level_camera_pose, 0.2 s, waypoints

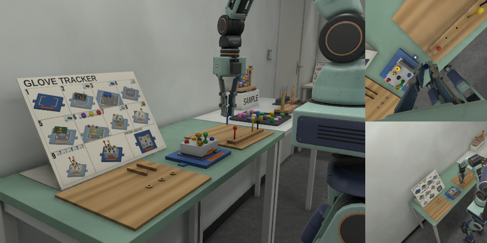R 156 189 1039, 0 100 1, 92 -1 39, 14. Base. Camera 1147, 0 22 98, 100 -1 0
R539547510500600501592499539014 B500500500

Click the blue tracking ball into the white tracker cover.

R531548499499600501591500541007
